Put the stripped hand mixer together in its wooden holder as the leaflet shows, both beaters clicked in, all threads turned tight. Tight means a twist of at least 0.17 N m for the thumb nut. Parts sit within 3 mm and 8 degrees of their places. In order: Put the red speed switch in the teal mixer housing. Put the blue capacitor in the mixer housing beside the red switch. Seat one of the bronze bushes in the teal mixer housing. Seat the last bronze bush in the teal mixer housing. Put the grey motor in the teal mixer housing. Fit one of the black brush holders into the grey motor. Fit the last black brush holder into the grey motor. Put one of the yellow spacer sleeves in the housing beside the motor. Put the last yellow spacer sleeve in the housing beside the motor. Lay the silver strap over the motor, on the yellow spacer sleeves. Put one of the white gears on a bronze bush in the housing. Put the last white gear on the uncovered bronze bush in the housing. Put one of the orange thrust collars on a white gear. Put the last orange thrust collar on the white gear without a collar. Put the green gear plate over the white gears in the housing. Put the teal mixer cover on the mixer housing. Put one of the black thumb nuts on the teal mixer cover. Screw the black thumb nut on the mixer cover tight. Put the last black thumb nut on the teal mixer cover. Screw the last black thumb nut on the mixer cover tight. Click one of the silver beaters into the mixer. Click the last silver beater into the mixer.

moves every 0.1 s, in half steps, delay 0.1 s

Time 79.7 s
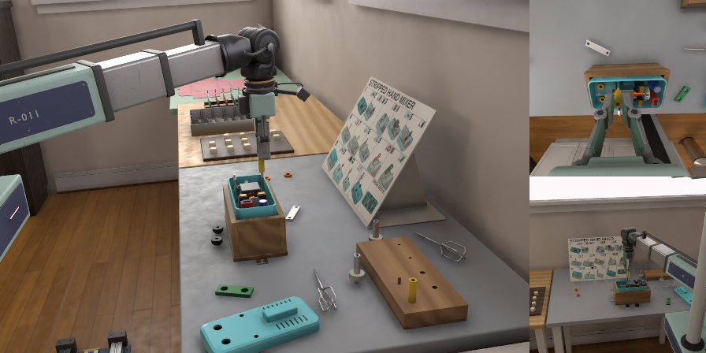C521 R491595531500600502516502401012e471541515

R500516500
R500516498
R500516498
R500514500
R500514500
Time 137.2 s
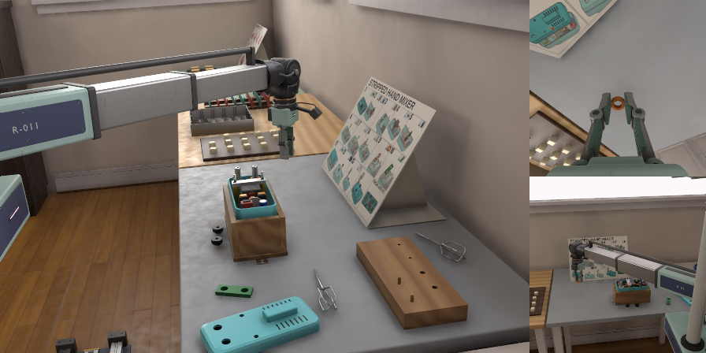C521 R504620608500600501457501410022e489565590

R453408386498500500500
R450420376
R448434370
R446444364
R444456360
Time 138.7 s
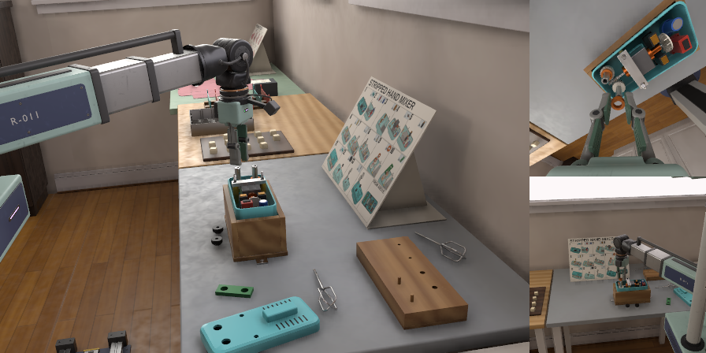C521 R476601540500600500457500410022e458545523

hold
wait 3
R502502500
R502504500
R502508500
R502512500
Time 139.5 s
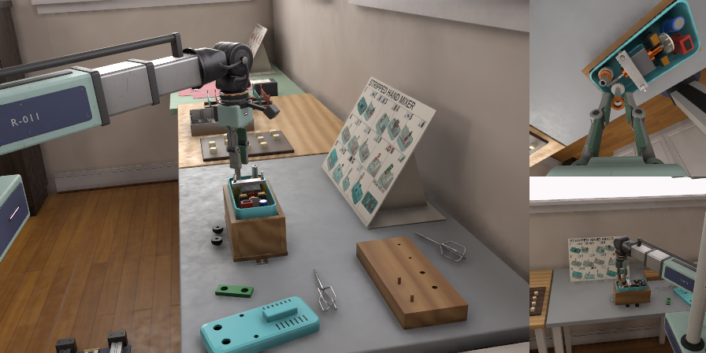C521 R476603540500600500457500410022e458547523

R500514500
R500514500
R500514500
R500516500
R500516500
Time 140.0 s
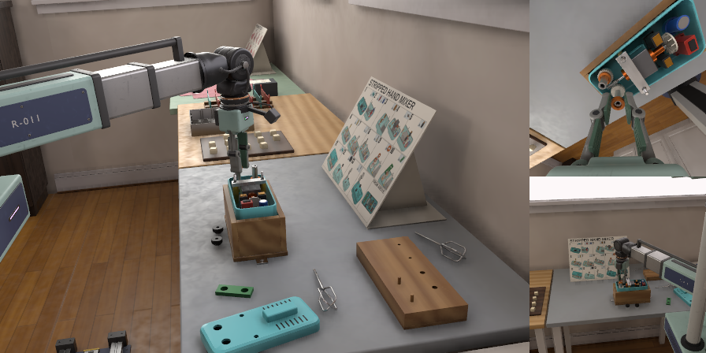C521 R476605540500600500457500410022e458549523

R500516500
R500516498
R500516498
R500516500
R500514500
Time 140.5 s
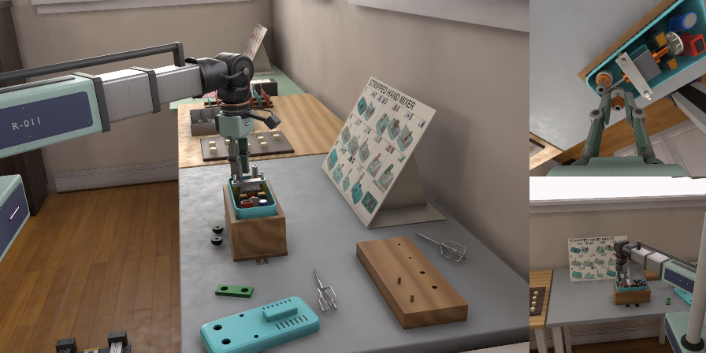C521 R476608540500600500457500410022e458552523

R500514500
R500514500
R500516500
R500514500
hold
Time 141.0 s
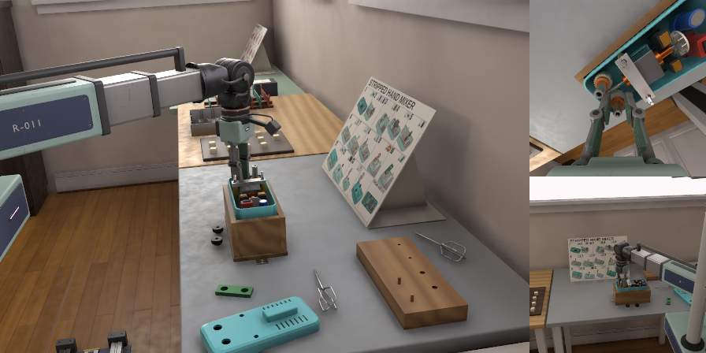C521 R476612540500600500457500410022e458555523

hold
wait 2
R500500500500500500510
R500500500500500500505
hold
hold
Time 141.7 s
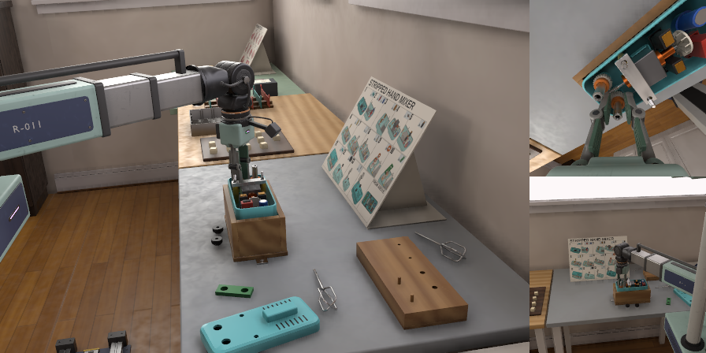C521 R476613539500600500457500410023e458556523

R500494500
R500480500
R500452498
R500416492
R501404468
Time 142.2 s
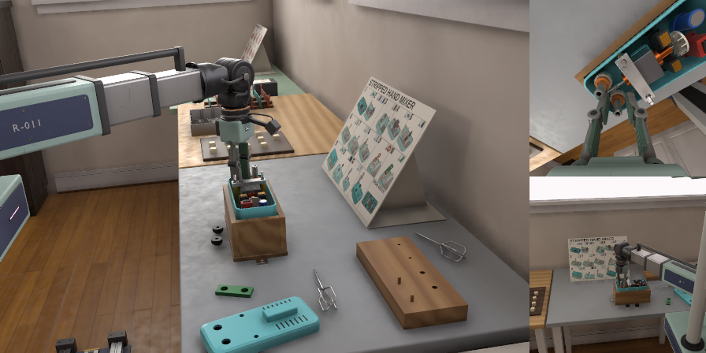C521 R476608539500600500457500410027e458550523

R499426424500496500500
R499464382500494500500
R497496354500490500500
R497514346500488500513
R497526346500488500500
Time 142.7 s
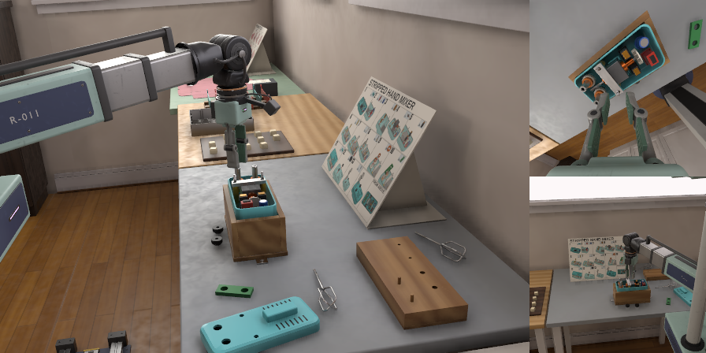C521 R476597524500600500459500409027e457543509

R499536348500486500500
R499544350498486500500
R499554354498486500500
R498564360498486500500
R498578368498486500500
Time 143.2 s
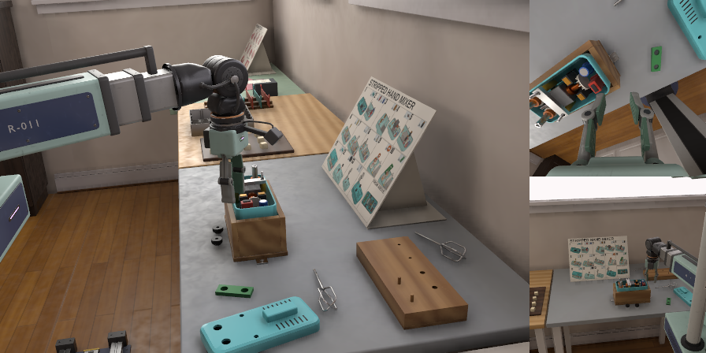C521 R475606490500600501469500405040e453551477

R499590382498488498500
R498600402498490498500
R499602428500492498500
R498594452500494500500
R501576474500496500500
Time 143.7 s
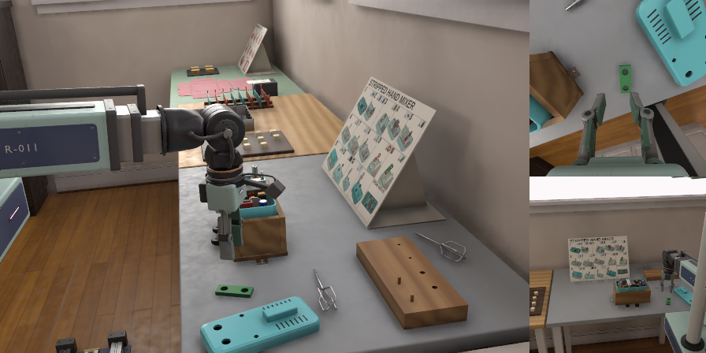C521 R475625469500600500477501403040e451567461

R499556488
R500534496
R500518498
hold
hold
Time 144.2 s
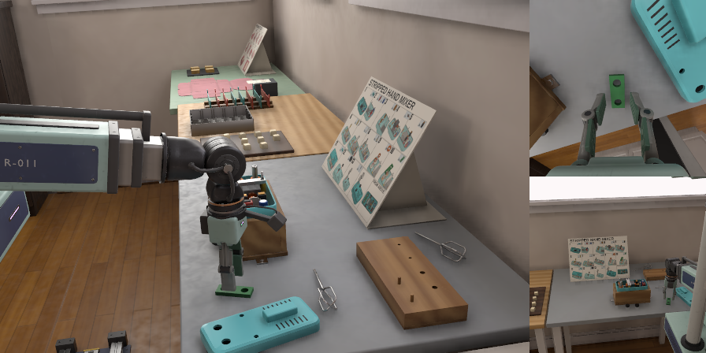C521 R475634467500600500478500402040e451573460

hold
R500506502
R502512502
R502522502
R502526500
R500524500
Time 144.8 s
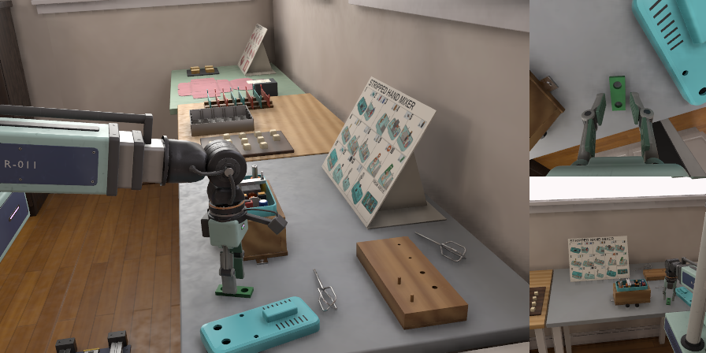C521 R475637467500600500478500402040e452575460

R500518500
hold
R500506500
hold
hold
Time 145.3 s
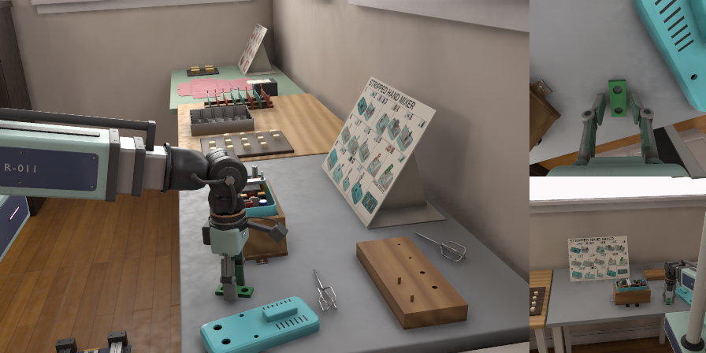C521 R475640467500600500478500402040e452577460

hold
R500500500500500500478
hold
hold
hold
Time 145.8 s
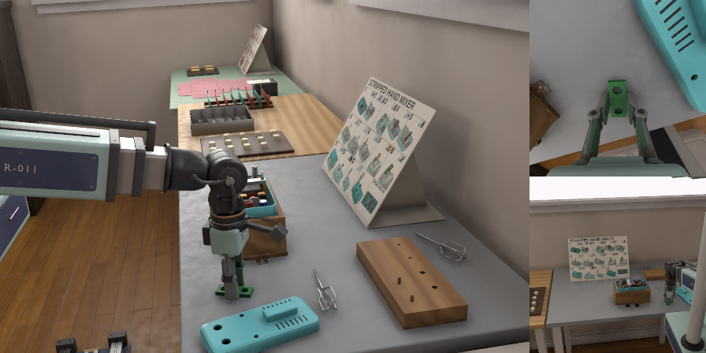C521 R475640467500600500478500402025e452577460

R500498500
R500484500
R502464502500498500492
R503428516498494500500
R504396536498490500500
R503378566500486500500
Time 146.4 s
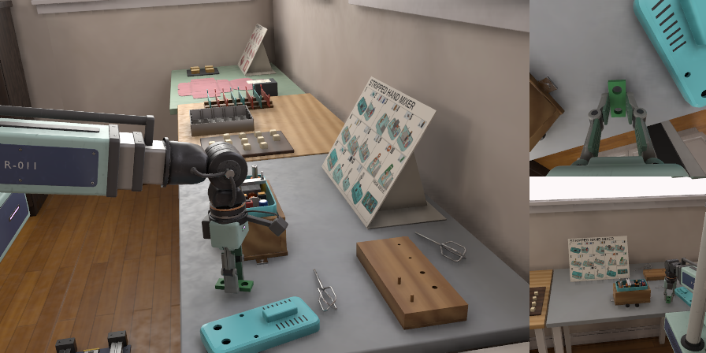C521 R476633468500600500479500402025e452570462

R502378592500482500500
R505392616500480500500
R506406630500478500500
R506422642500478500500
R507434648502478500500
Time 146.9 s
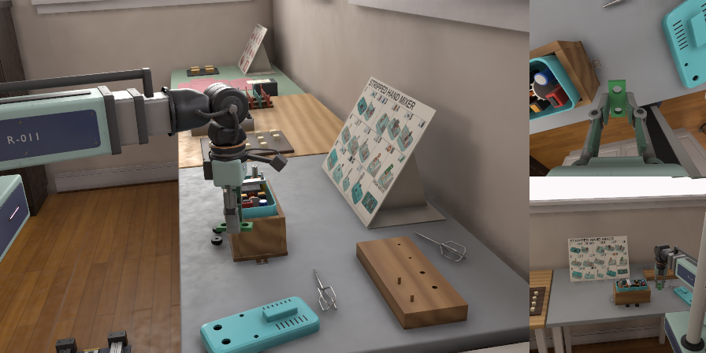C521 R477610488500600499492499400025e454552480

R507446656502478502500
R507456658502478502500
R507466658500478502500
R507476654500480500500
R506486640500484500500
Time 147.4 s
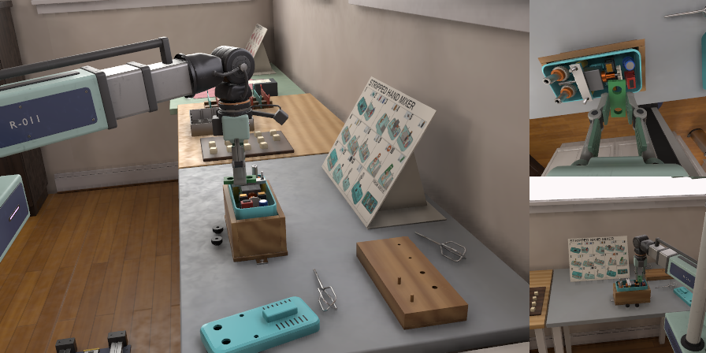C521 R478600519500600499508499400025e459545508

R506496622502488500500
R504508592502492500500
R503518562
R502520534
R501516514
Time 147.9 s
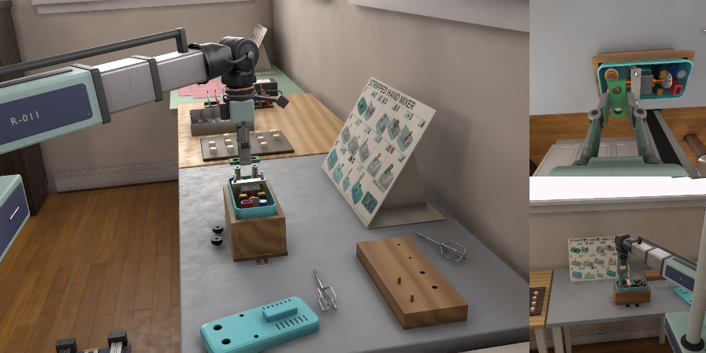C521 R480601540500600499515499401025e461546524

hold
hold
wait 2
R502500500500498500500
R502502500
R502506500
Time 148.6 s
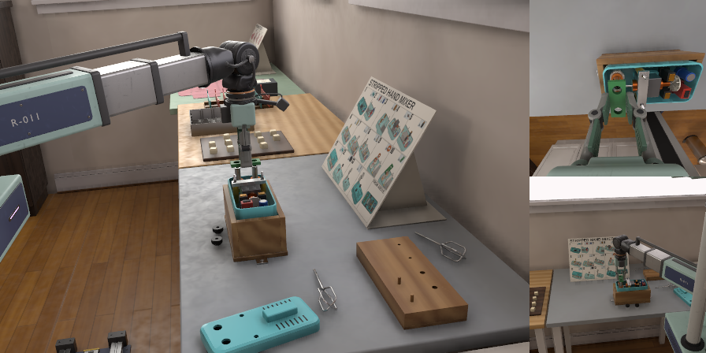C521 R480602541500600500515500401025e461547525

R500510498
R500514498
R500514500
R500516500
R500516500500498500500
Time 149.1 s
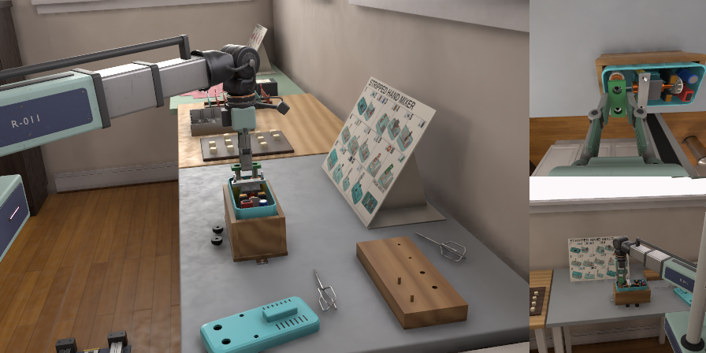C521 R480605541500600500516500401025e461548524

R500516500
R500514500
R500514500
R500516500
R500516500
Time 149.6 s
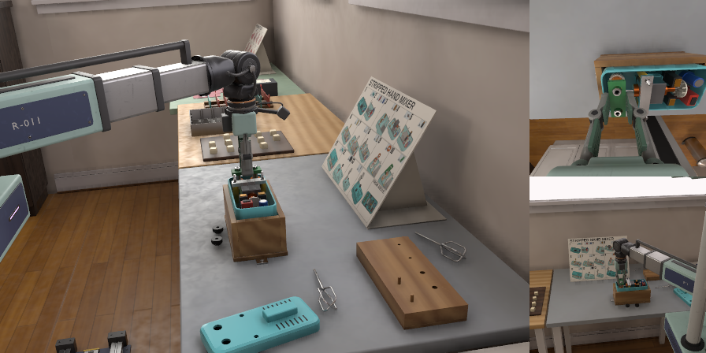C521 R480608541500600500516500401025e461551524

R500516500
R500514500
R500514500
R500510500500498500500
hold
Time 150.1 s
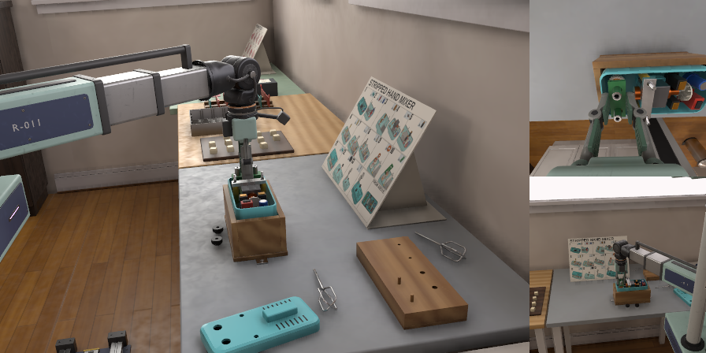C521 R480610541500600500516500401025e461554524

R500500500500500500500
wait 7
R500498500
hold
hold
R500500502
R502502502
R502504502
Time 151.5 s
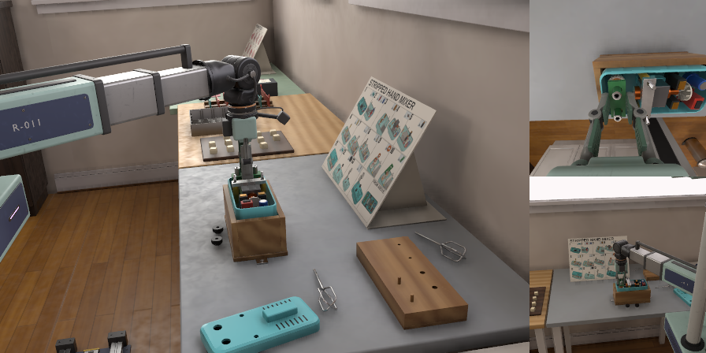C521 R480610541500600500517500401025e461553525

hold
R500502500
hold
R498500500
hold
R498502500
hold
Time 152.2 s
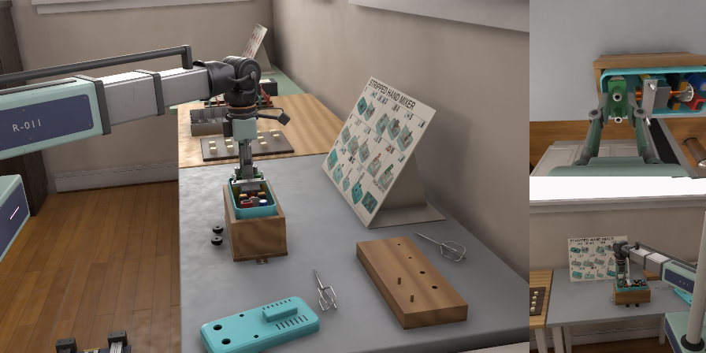C521 R480610541500600500517500401025e461554525

R498502498
R500500498
hold
hold
R502500500
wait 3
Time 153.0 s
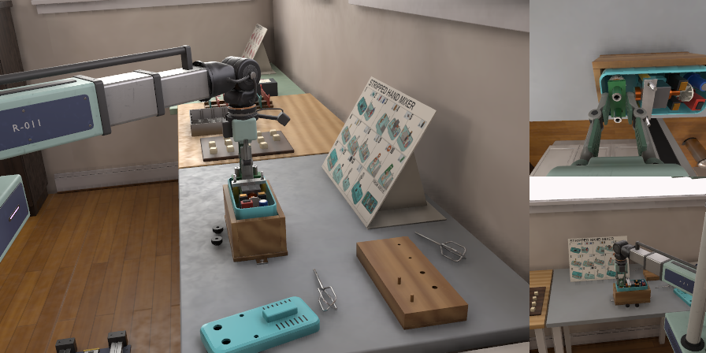C521 R480611541500600500517500401025e461554524

R500500502
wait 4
R500502500
hold
R498504498
hold
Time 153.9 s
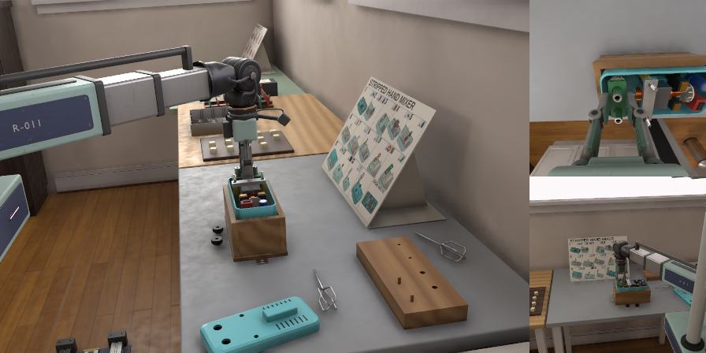C521 R480611541500600500517500401025e461554525

R500502500500498500500
R500502500
hold
hold
R500502500500500500510
R500502500500500500504
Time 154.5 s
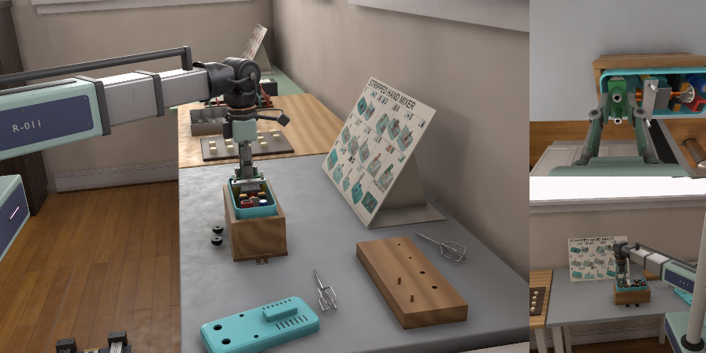C521 R480611541500600500517500402025e461554524

hold
hold
R500496500
R500484500
R500462498
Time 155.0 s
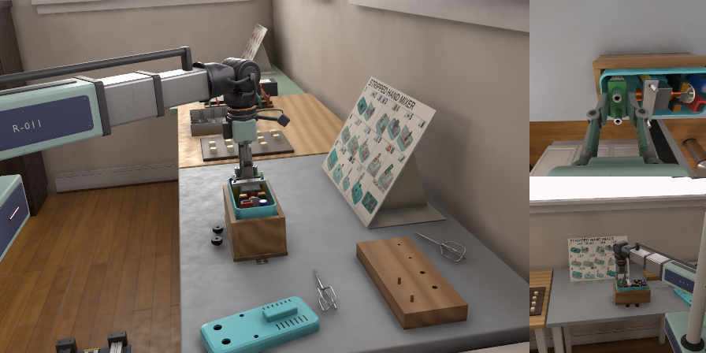C521 R480611541500600500517500402029e461554524

R501426488
R505400468500498500500
R511404427500496500500
R515426389500494500500
R520454361500492500500
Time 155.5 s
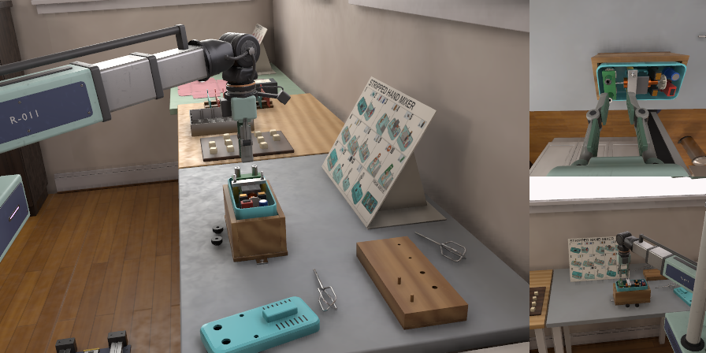C521 R481595532500600500519500402029e462540516

R521474347500492500507
R523488343498490500500
R523500343498490500500
R523508343498488500500
R523516343498488500500
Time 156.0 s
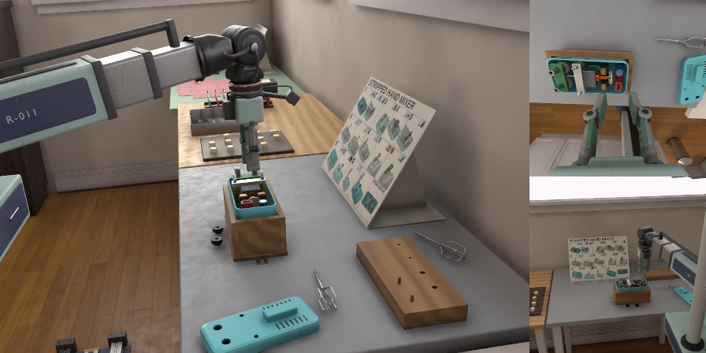C521 R485592504500600500525500403036e463538494

R523522343498488500500
R523530345498488498500
R523538347500488498500
R521546349500488498500
R521556353498488500500
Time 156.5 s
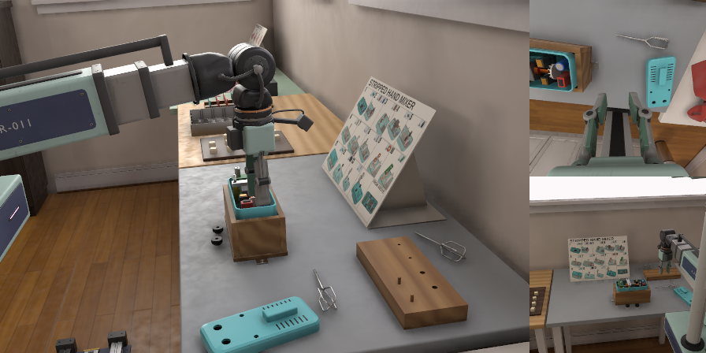C521 R489597472500600501533501406036e465542468

R522568359498488500500
R520582371498490500500
R517594385498492500500
R512600411498494500500
R509598440498494500500
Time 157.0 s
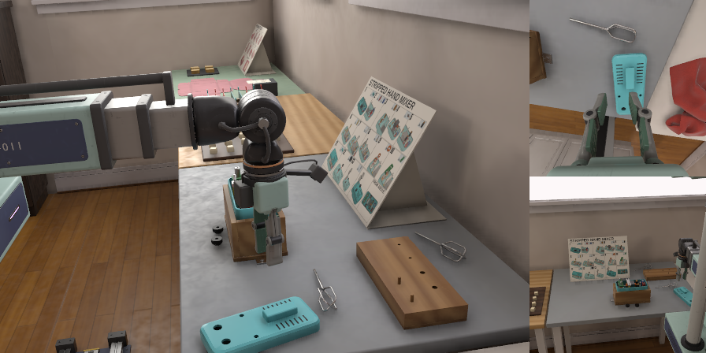C521 R493612446500600501540501408036e468554445

R506582466
R503564484
R500540494
R500524498
hold
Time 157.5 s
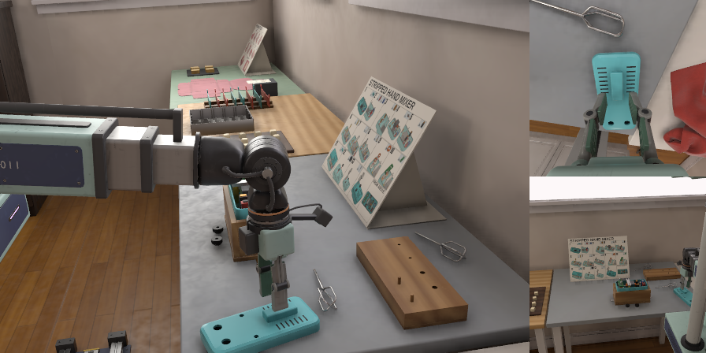C521 R494627439500600500542500409036e469567438

hold
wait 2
R500506500
R500514502
R500526502
R500534502
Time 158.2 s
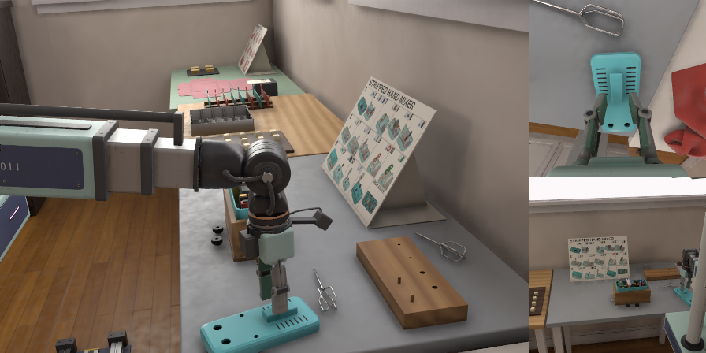C521 R494628439500600500542500409036e469568438

R498532500
R500524500
hold
R500506500
hold
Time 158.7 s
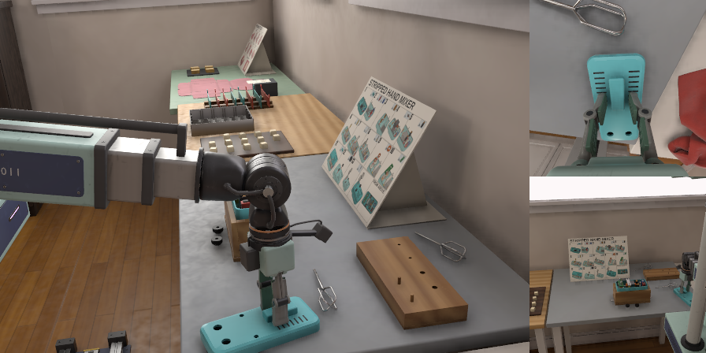C521 R494634439500600500542500409036e469573438

hold
R500500500500500500477
hold
hold
hold
hold
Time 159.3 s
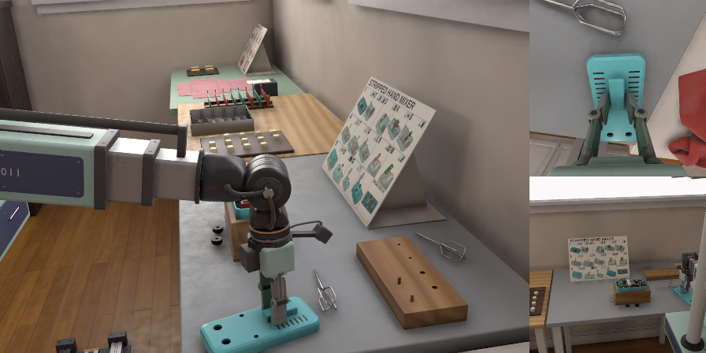C521 R494634439500600500542500409021e469573438

hold
R500496500
R500484500500504500500
R498464502500510500500
R497426514500526500500
R493390532500544500500
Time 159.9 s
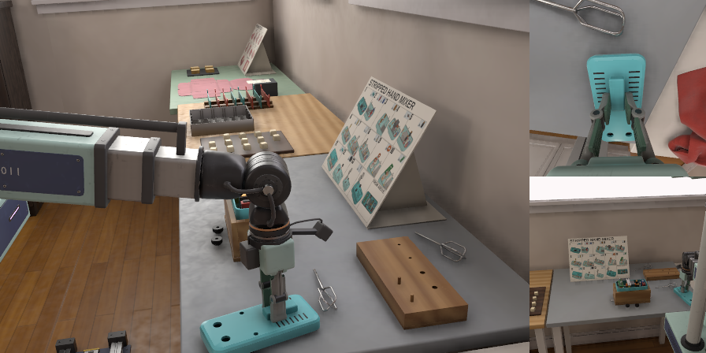C521 R494632439500600500540500408021e469571438

R491370560500562500500
R488370583500576500500
R485384603502584500500
R483402613502588500500
R481418621502590500500
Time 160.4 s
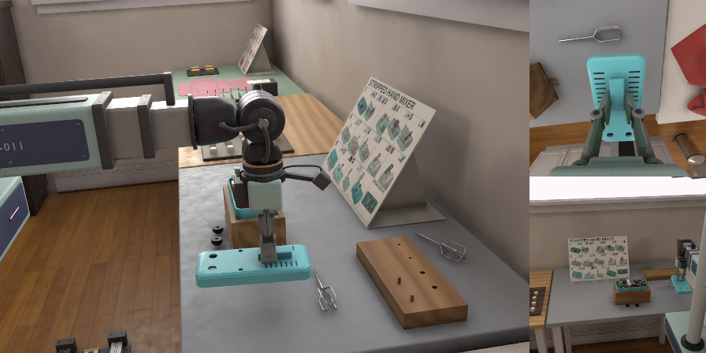C521 R492609451500600500500500400021e467552448

R482432625500590500500
R482444627500590500500
R482454631502590500500
R480462637502590500500
R480468643502590500500
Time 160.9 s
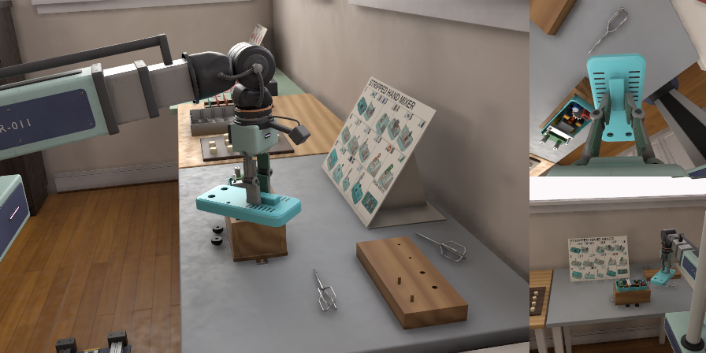C521 R489595476500600499441500419021e465541469

R479476649502586500500
R479486651502582500500
R480500641502570500500
R482514623502556500500
R488526589502540500500
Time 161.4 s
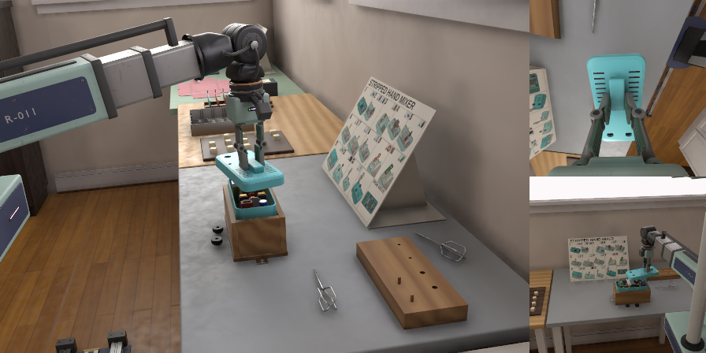C521 R485590506501600499406500465021e463537494

R493532556502526500500
R497528528
R499520512
hold
hold
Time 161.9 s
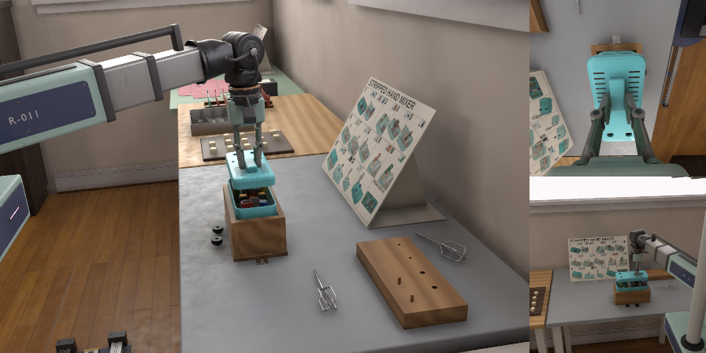C521 R483596518501600500401501484021e463542504

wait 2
R500502498
R500504498502500502500
R502506498
R502510498
R502512500
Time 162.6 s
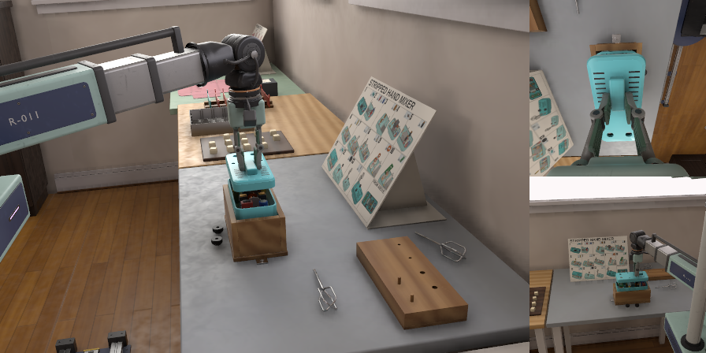C521 R483597518500600501401500483021e463542503

R500514500
R500514500
R498514500
R500514500
R500514500
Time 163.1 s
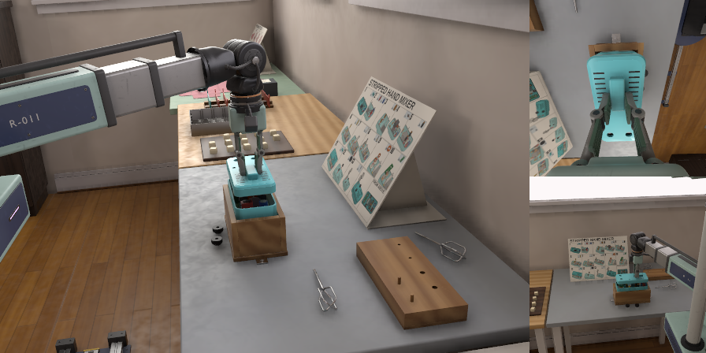C521 R483600518500600501401500483021e463545503

R500516500
R500516500
R500516500
R500514500
R500514500
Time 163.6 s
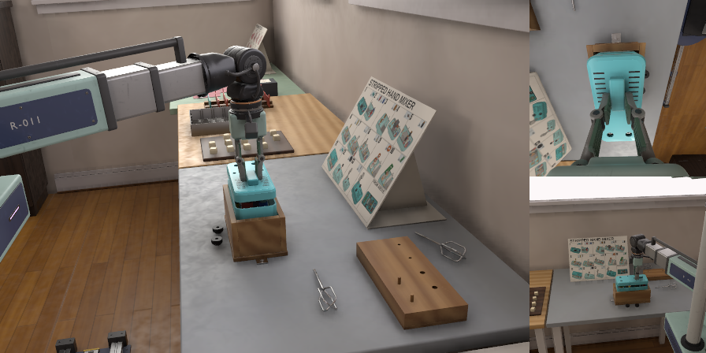C521 R484603518500600501401500483021e463548503

R500514500
R500514500
R500514500
R500512500
hold
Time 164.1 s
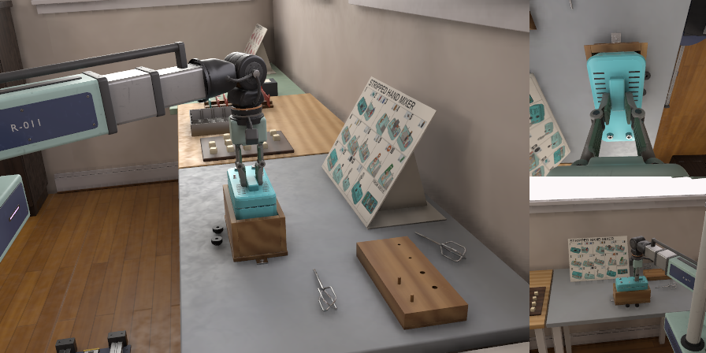C521 R484606518500600501401500483021e463550503

R500504500
hold
hold
R500502500
R500500500502500500510
R500500500502500500504
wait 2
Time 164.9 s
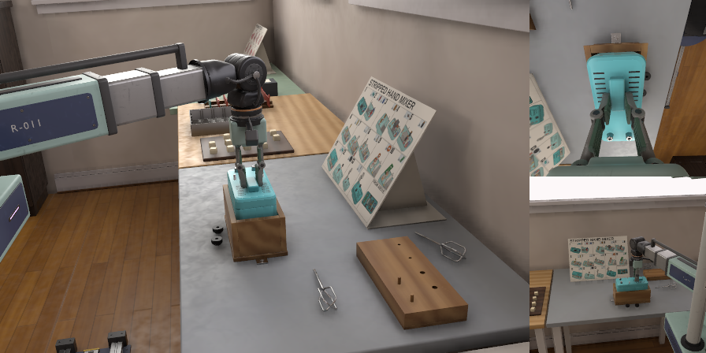C521 R484606518500600501401500483025e463550503

R500498498
R500486498
R496466498500498500500
R484434499496480500500
R466412498492456498513
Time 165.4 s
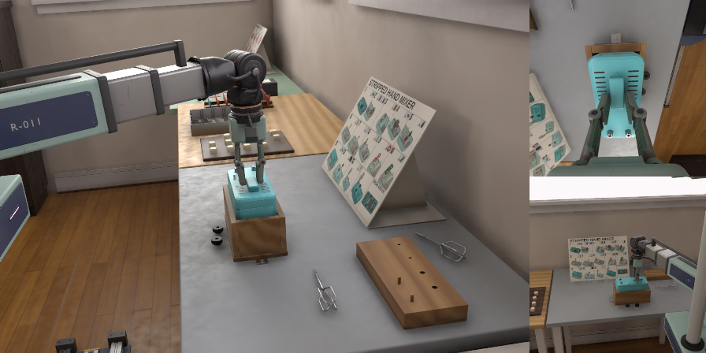C521 R483603518500600501401500483025e463549503

R440432495486424495500
R422474494482400491500
R418522492479384485500
R428554493481376483500
R442574493485374479500
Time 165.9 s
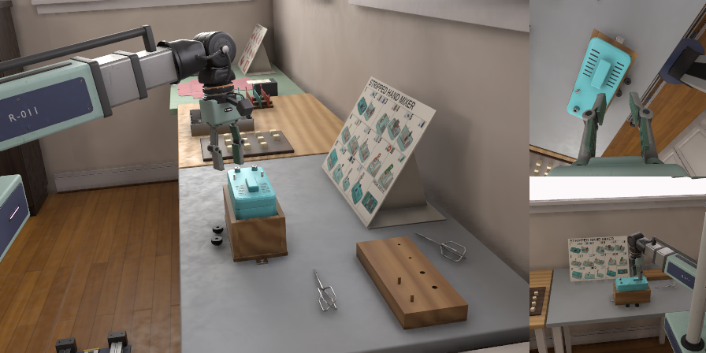C521 R469597517510599492434501425038e445543505

R454586496489374478500
R468602499493378476500
R478614501497388478500
R488620501499420484500
R492614500500454490500
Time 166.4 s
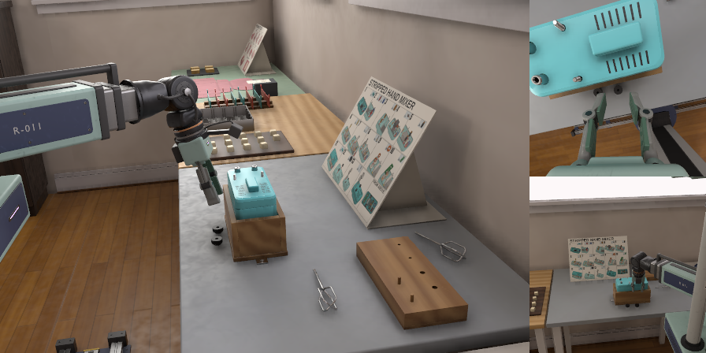C521 R463615516527596501503500400038e430557500

R498594500
R498570500
R500544500
R500524500
hold
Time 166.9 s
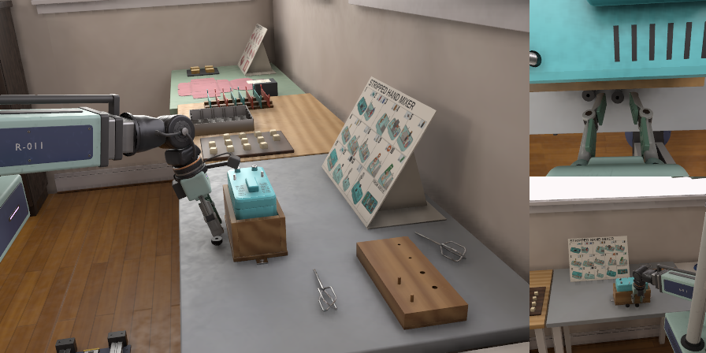C521 R462632516530595505516500401038e428573497

R500504500
hold
hold
R500506500
R500514500
R500524500
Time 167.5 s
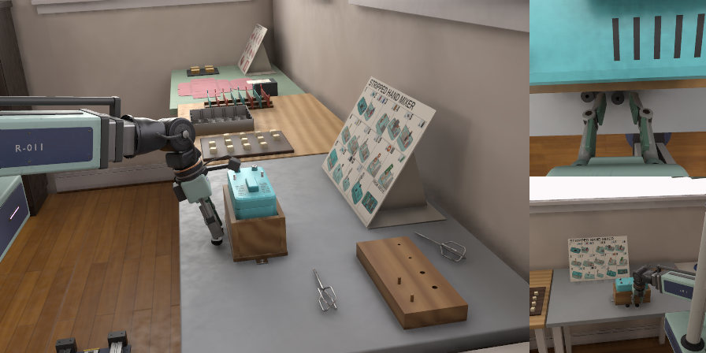C521 R462633516530595505516500401038e428573497

R500530500
R500528500
R500522500
hold
hold
